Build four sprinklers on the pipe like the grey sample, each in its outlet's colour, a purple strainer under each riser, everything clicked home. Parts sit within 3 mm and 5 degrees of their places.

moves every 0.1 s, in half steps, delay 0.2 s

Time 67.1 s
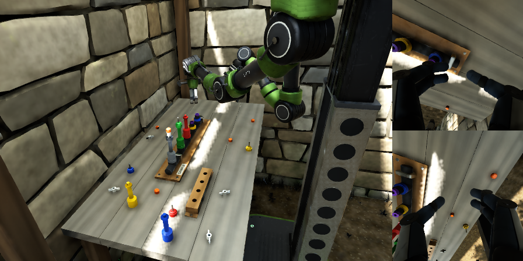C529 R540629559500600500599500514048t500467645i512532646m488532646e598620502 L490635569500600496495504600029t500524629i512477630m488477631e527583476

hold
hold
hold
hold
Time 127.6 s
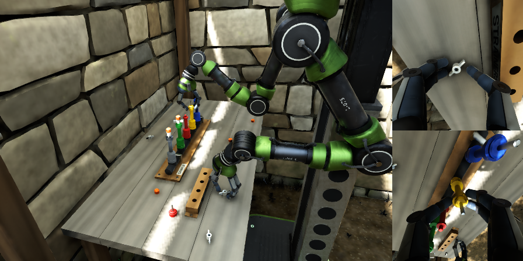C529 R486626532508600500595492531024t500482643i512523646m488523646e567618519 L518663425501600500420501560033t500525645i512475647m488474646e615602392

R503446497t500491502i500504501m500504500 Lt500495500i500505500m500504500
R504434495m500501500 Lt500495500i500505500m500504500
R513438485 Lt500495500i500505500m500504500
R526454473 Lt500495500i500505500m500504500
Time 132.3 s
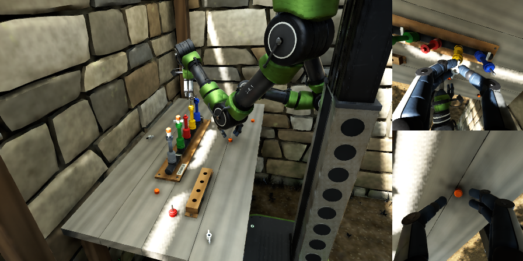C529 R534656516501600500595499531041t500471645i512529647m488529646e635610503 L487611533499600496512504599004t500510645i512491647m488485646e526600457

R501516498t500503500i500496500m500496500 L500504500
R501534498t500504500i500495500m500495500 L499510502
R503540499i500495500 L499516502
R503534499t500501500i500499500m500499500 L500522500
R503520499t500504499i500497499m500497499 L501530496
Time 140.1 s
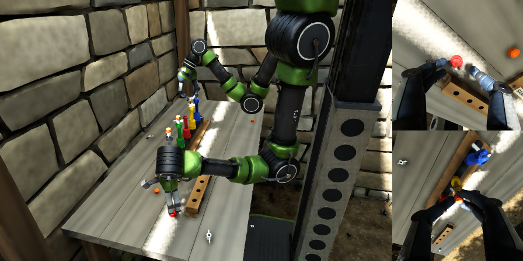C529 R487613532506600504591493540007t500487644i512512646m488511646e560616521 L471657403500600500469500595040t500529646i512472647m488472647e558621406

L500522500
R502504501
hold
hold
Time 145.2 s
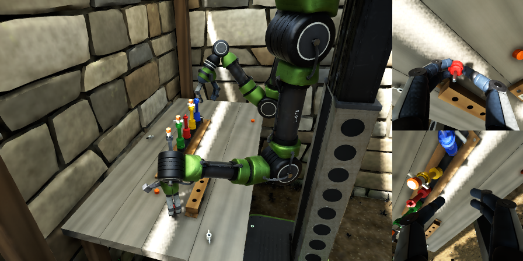C529 R510617533500600500588500547047t500467645i512532646m488532646e580621517 L471659404500600500469500595017t500517644i512482646m488482646e559621407

R547550497500488500500 L526448601498504499500
R531540495 L532450614
R516524497 L535450617500504500500
L539450618501504498500
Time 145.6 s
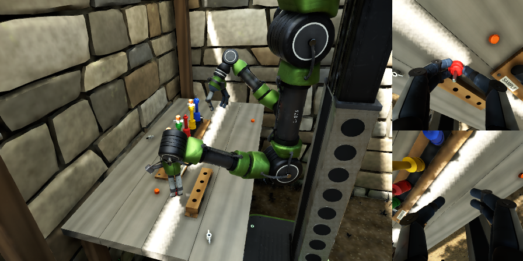C529 R521627533499600500584500555047t500467645i512532646m488532646e597621509 L474650418500600498470501596017t500517644i512482646m488482646e560621407

L541448617501504498500
L541444617501504498500
L540442616500504500500
R503498499 L538442616500504500500
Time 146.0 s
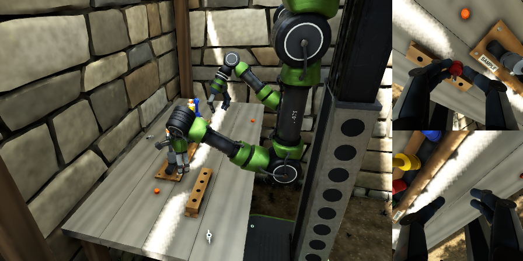C529 R522630533499600500583500555047t500467645i512532646m488532646e600620507 L480641437501600498473502596017t500517644i512482646m488482646e561621406

L535442617500504500500
L533442618
L528442619500502500500
L526442620500502500500t500471484i500527487m500527487
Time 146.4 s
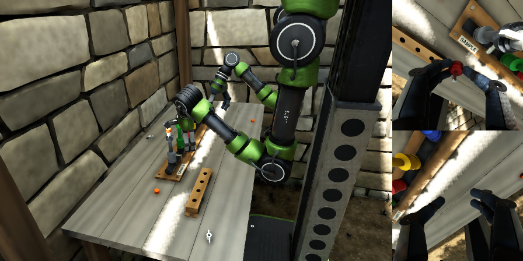C529 R522629533499600500584500555047t500467645i512532646m488532646e600620507 L486632457500600497475503597017t500517644i512482646m488482646e556621408

L519444620
L512448622501502498500
L503452623
L495458625
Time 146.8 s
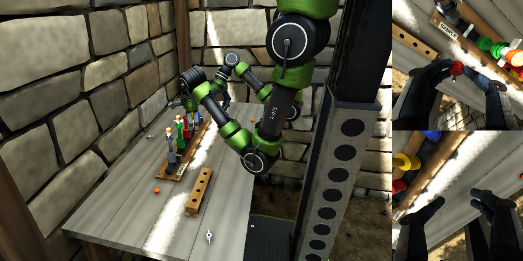C529 R522629533499600500584500555047t500467645i512532646m488532646e600620507 L489622477500600496476504597017t500517644i512482646m488482646e546620417

L483470621500502500500
L473482613
L465496594
L464504572
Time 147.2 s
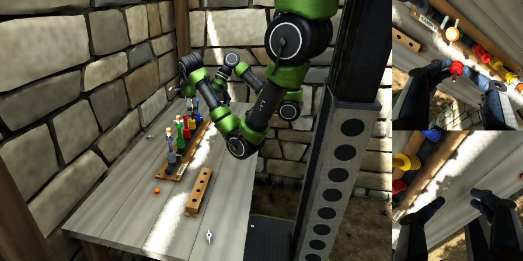C529 R522629533499600500584500555047t500467645i512532646m488532646e600620507 L488616498501600495477505597017t500517644i512482646m488482646e536615432

L470514547
L480518527
L491516510
L497508501
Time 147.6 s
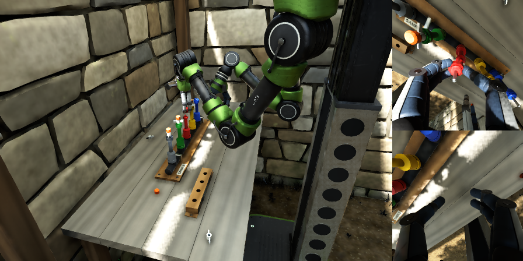C529 R522629533499600500584500555047t500467645i512532646m488532646e600620507 L482617510501600495477505597017t500517644i512482646m488482646e531610441

Lt500471485
hold
hold
hold
hold
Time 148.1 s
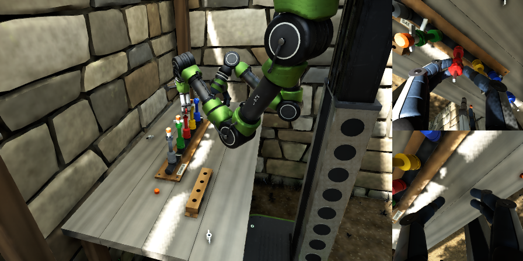C529 R522629533499600500584500555047t500467645i512532646m488532646e600620507 L481619511501600496477505597017t500517644i512482646m488482646e531610441

L501498496
R501500496
hold
hold
R501498498
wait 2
L502506501496500499500
L502514501494500498500
L502520501t500472486i500527486m500528486
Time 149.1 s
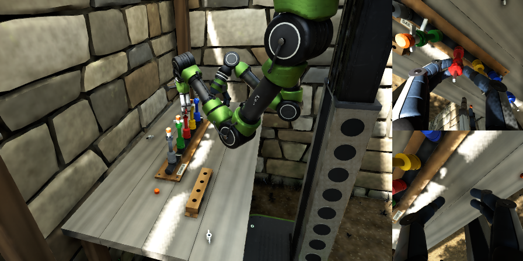C529 R522629533499600500584500555047t500467645i512532646m488532646e600620507 L481619511501600496477505597017t500517644i512482646m488482646e531610441

L500524500
L501530498
L501536498
L501542498
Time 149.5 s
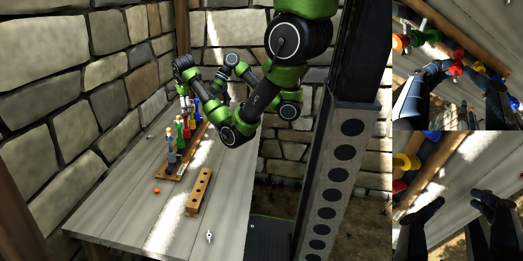C529 R522629533499600500584500555047t500467645i512532646m488532646e600620507 L481622512502600493477507597017t500517644i512483646m488483646e531610441

L500544500
L500542500499500497500t500469483i500525490m500525490
L500532500
L501520498
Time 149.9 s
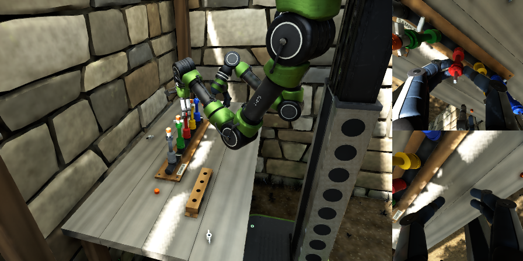C529 R522629532499600500583500555047t500467645i512532646m488532646e600620507 L481625512501600494477506597017t500517643i512482645m488482645e532610440

L501512496
L501510496
hold
hold
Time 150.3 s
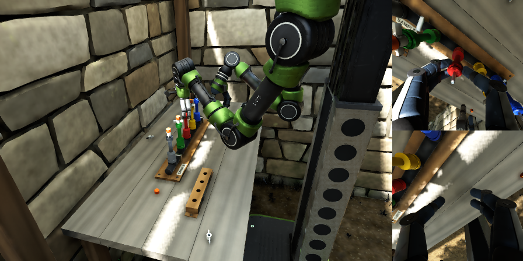C529 R522630533499600500584500555047t500467645i512532646m488532646e600620507 L481625512502600493477507597017t500515642i512481646m488481646e531610440

hold
L501510498t500485493i500514495m500515495
L501506498t500499500i500501500m500501500
Lt500501500i500499500m500499500
Lt500503500i500498500m500498500
Lt500504500i500497500m500497500
L503500497t500509501i500493500m500493500
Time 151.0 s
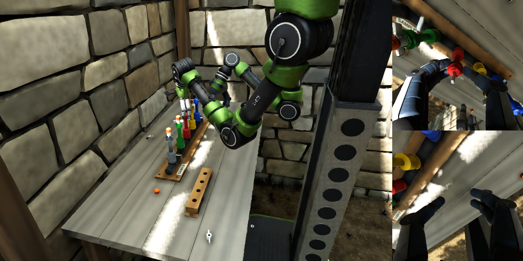C529 R522629533499600500584500555047t500467645i512532646m488532646e600621507 L481625512502600493477508597021t500517643i512479646m488478646e531610441

L503484497t500510502i500493500m500493500
L503466497m500495500
L501446498t500505501m500498500
L497432497t500503501
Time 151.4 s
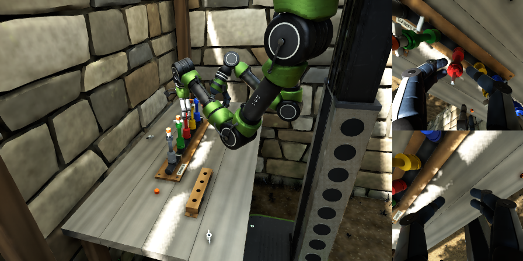C529 R522629533499600500584500555047t500467645i512532646m488532646e600621507 L481625512503600493477508597036t500526644i512472646m488472647e531611440

L481432494500498500500
L465444491500496500500
L439470493502492501500
L418496498502486501500
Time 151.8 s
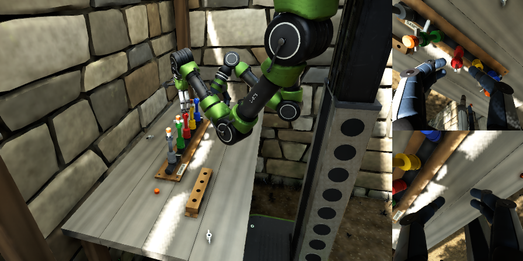C529 R522629533499600500584500555047t500467645i512532646m488532646e600620507 L479615512502600493477507597042t500530645i512471646m488471647e528608444

L401526512504480501500
L390548527503476503500
L390566540505472504500
L391574550505472504500
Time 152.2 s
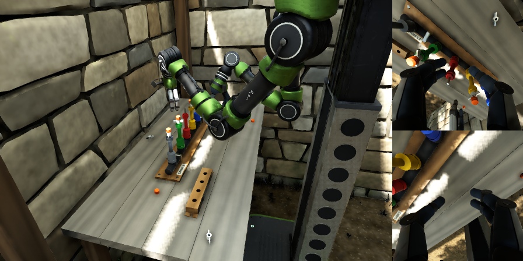C529 R522629533499600500584500555047t500467645i512532646m488532646e600620507 L466615512503600494469506595042t500530645i512471646m488471647e522604446

L397578557505474504500
L402580560504476506500
L408582560506480506500
L418584557506484506500
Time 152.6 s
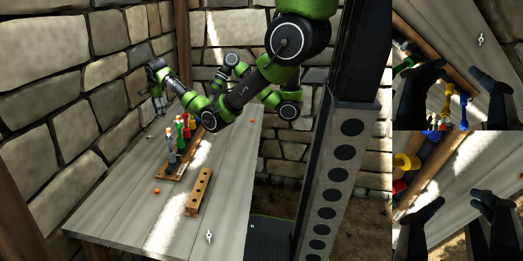C529 R522629533499600500584500555047t500467645i512532646m488532646e600620507 L447627521503600497454504589042t500530645i512471646m488471647e514598450

L435582544505488504500
L454576531503492503500
L475564517
L489550507
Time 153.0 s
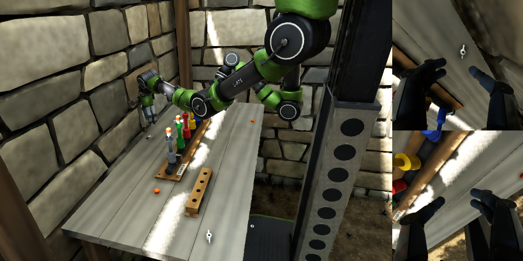C529 R522629533499600500584500555047t500467645i512532646m488532646e601620507 L434641530501600499446502584042t500530645i512471646m488471647e507588456

L499530502
hold
L503502499
hold
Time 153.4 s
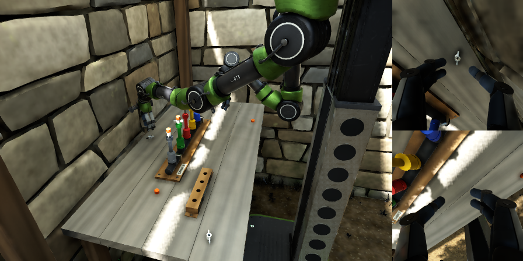C529 R522629533499600500584500555047t500467645i512532646m488532646e601620507 L431649532501600499445501584042t500530645i512471646m488471647e503583459

hold
hold
R501504498 L501504498
R501516498e495518503 L501516496e497514501
R503532499e495534503 L501532496e497532501
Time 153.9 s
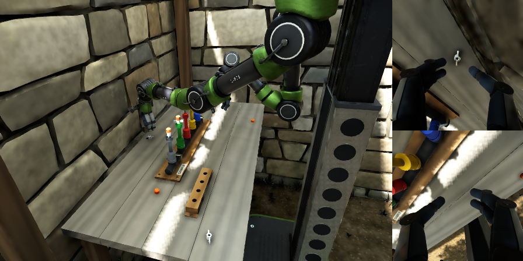C529 R522629533499600500584500555047t500467645i512532646m488532646e601620507 L431649532500600499445501584042t500530645i512471646m488471647e504583459

R503542497e494548504 L503542497e500546500
R501538498e495542503 L501536498e499540502
L501520498
hold
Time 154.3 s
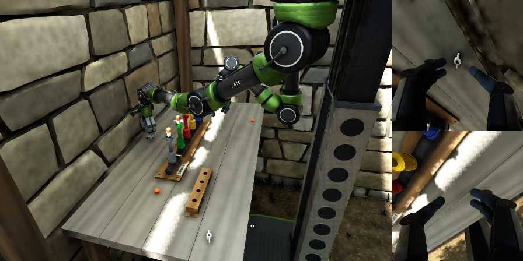C529 R522635533500600500584500555047t500467645i512532646m488532646e601625507 L431655532500600499445501584042t500530645i512471646m488471647e504587459

R503500497
R503500497
L503500499
hold
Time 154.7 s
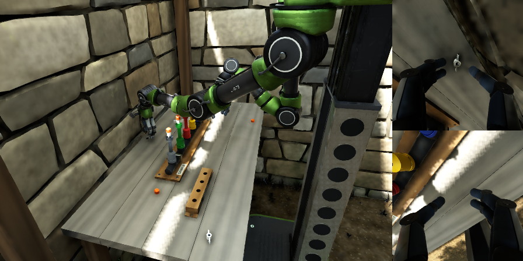C529 R522637533499600500583500555047t500467645i512532646m488532646e600628507 L431657532500600499445501584042t500530645i512471646m488471647e504590458

hold
L503516499t500495500i500504500m500505500
L503532497
L503538497i500504500m500505500
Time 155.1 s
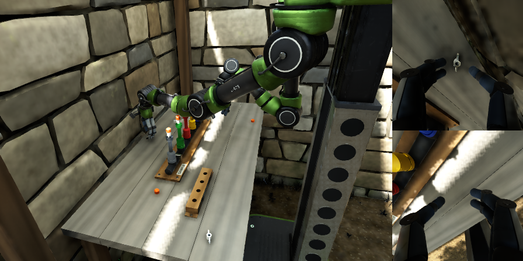C529 R522637533499600500584500555047t500467645i512532646m488532646e601628507 L431657532500600499445501584042t500530645i512471646m488471647e504590459

L503532497t500497500
Lt500488496i500509498m500509497
L501508498t500497500i500502500m500502500
L501500498t500502501m500499501
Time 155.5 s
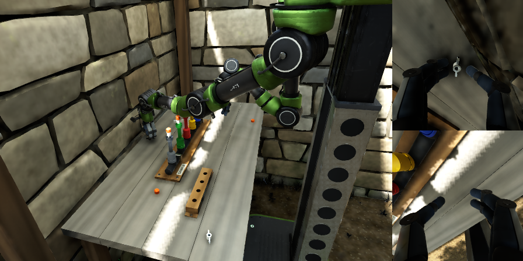C529 R522637533499600500584500555047t500467645i512532646m488532646e601628507 L431663532501600499445501584031t500524645i512475646m488476646e503588459

hold
hold
Lt500496501i500504501m500505500
Lt500495500
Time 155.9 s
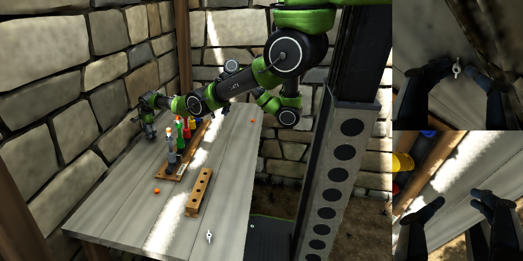C529 R522637533499600500584500555047t500467645i512532646m488532646e601628507 L431663532500600499445501584028t500523645i512477646m488477647e502588460

Lt500495500m500506500
Lt500494500i500506500m500506500
Lt500494500i500506500m500505500
Lt500494500i500506500m500506500
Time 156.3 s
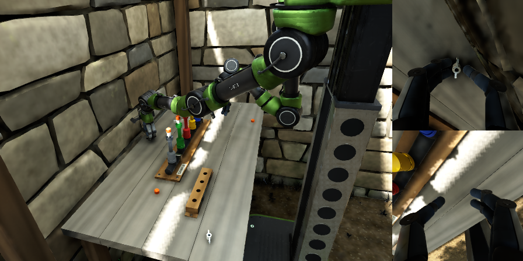C529 R522637533499600500584500555047t500467645i512532646m488532646e601628507 L431663532500600500445500584020t500519646i512481647m488482647e502588460

Lt500494500i500506500m500506500
Lt500494500i500506500m500506500
Lt500499500i500506500m500501500
Lt500497499i500502499m500503499
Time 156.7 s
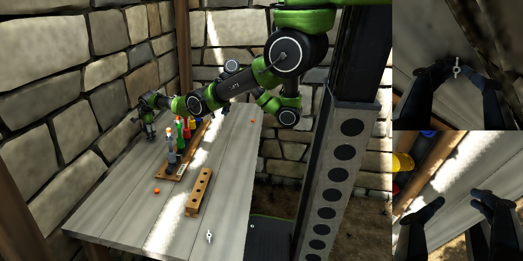C529 R522637533499600500584500555047t500467645i512532646m488532646e601628507 L431663532500600500445500584008t500513646i512487647m488488647e502588460

Lt500493496i500504497m500505497
Lt500490495i500506496m500508496
Lt500490496i500507497
hold
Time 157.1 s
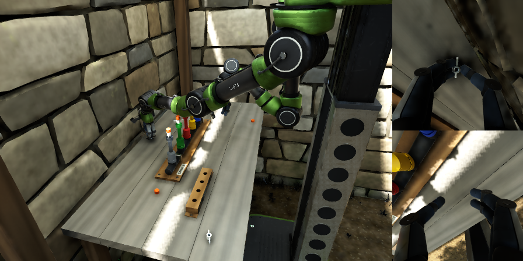C529 R522637533499600500584500555047t500467645i512532646m488532646e601628507 L431663532500600500445501584006t500512646i512489647m488489647e502588460

hold
hold
hold
hold
hold
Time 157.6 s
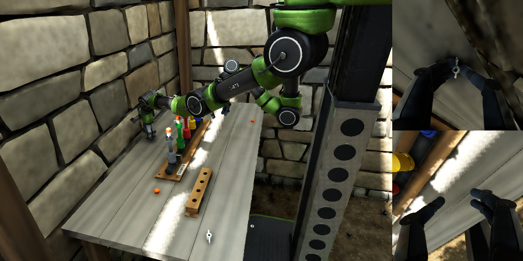C529 R522637533499600500584500555047t500467645i512532646m488532646e601628507 L431663532500600500445501584006t500512645i512489647m488489647e502588460

hold
L503492497
L503480497
L508460494500504500500
L516442490500508500500
L530424485500514500500
L541408478498522499500
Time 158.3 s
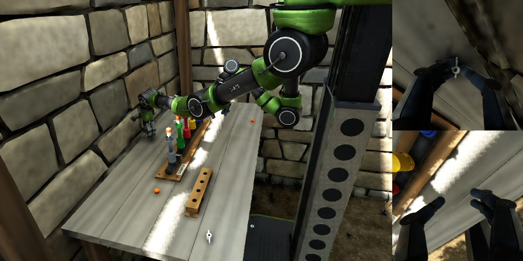C529 R522637533499600500584500555047t500467645i512532646m488532646e601628507 L432660532500600499446501584006t500512645i512489647m488489647e503589459

L554398471498528499500
L561392468498534499500
L569390464496536499500
L574392461497540497500
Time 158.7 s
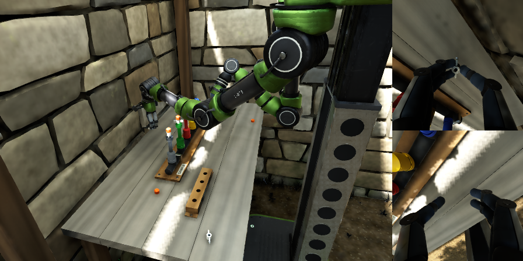C529 R522637533499600500584500555047t500467645i512532646m488532646e601628507 L438645528500600499457501590006t500512645i512489647m488489647e508598455

L579394459497540497500
L581398457497540497500
L588404457496538499500
L592410459496536499500
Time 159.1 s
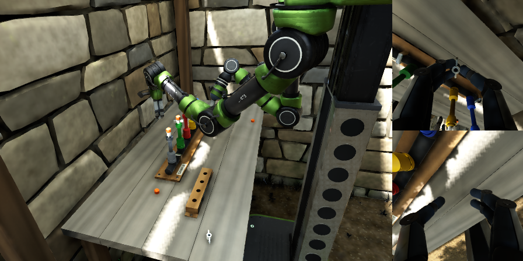C529 R522637533499600500584500555047t500467645i512532646m488532646e601628507 L450627522500600498478502598006t500512645i512489647m488489647e512603451

L598420459496532499500
L599432461497524497500
L595452466499516497500
L587474474499508497500
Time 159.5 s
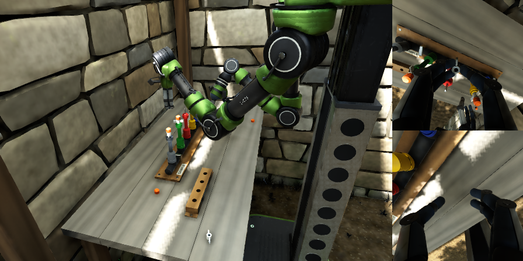C529 R522637533499600500584500555047t500467645i512532646m488532646e601628507 L466613515499600496498504600006t500512645i512489647m488489647e516606450

L567494482
L546510490
L525516494
hold
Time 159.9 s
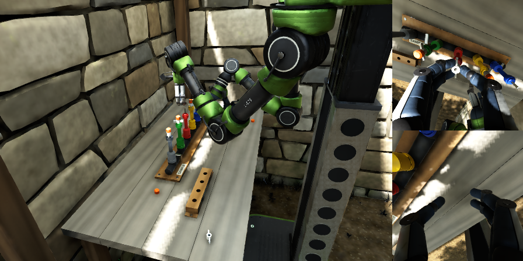C529 R522637533499600500584500555047t500467645i512532646m488532646e601628507 L479608511499600496503504600006t500512645i512489647m488489647e521610449

hold
L503500499
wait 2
L504506501
L505516504
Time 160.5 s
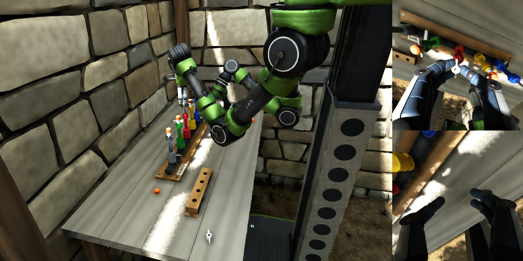C529 R522637533499600500584500555047t500467645i512532646m488532646e601628507 L481611511500600496503504600006t500512645i512489647m488489647e523611447

L506524502
L504526501
L501530498
L501536498
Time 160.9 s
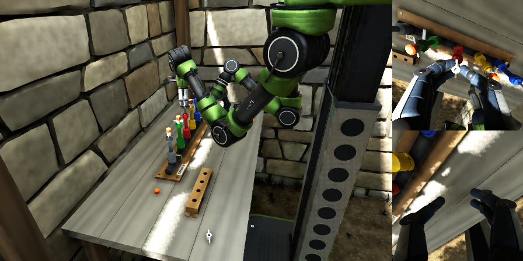C529 R522637533499600500584500555047t500467645i512532646m488532646e601628507 L482613512500600495503505600006t500512645i512489647m488489647e524612447

L501534498
L503526499
hold
hold
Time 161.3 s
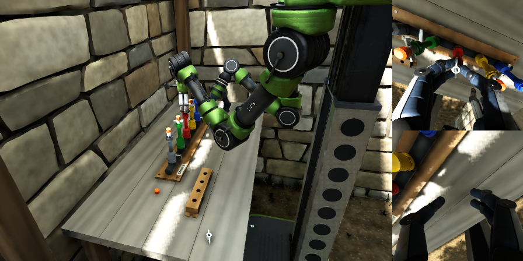C529 R522637533499600500584500555047t500467645i512532646m488532646e601628507 L481619512500600495503505600006t500511645i512488647m488489647e526614445

hold
Rt500504500i500496500m500496500 Lt500494498i500506498m500506498
Ri500495500m500495500 Lt500498499i500502499m500502499
Rt500504500 Lt500501500i500499500m500499500
Rt500504500i500495500m500495500 Lt500502500i500498500m500498500
Rt500504500i500495500m500495500 Lt500503500i500497500m500497500
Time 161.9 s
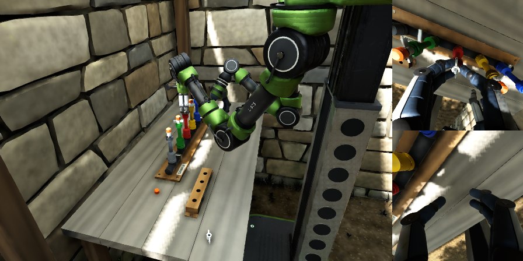C529 R522637533499600500584500555043t500469645i512529646m488529646e601628507 L482620512500600496503504600006t500512645i512488647m488489647e527615444

Rt500504500 Lt500504500i500496500m500496500
Rt500508498i500494499m500494499 Lt500512500i500487500m500488500
Rt500502500i500499500m500499500 Lt500516500i500483500m500485500
Rt500508498i500494498m500494498 Lt500513500i500488500
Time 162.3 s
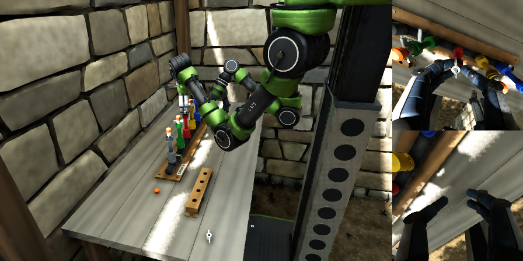C529 R522637533499600500584500555033t500474645i512524646m488524646e601628507 L482620512500600496503504600012t500515645i512485647m488486647e527615444

Rt500498501i500502500m500502500
Ri500502501m500502501
hold
hold
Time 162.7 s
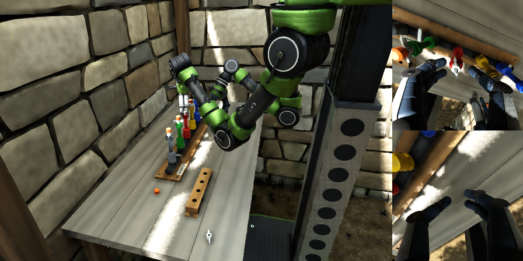C529 R522637533499600500584500555023t500480644i512520645m488520645e601628507 L482620512500600496503504600041t500530646i512471647m488472647e527615444

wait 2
L501486496
L499470496
L492452491
L480442483
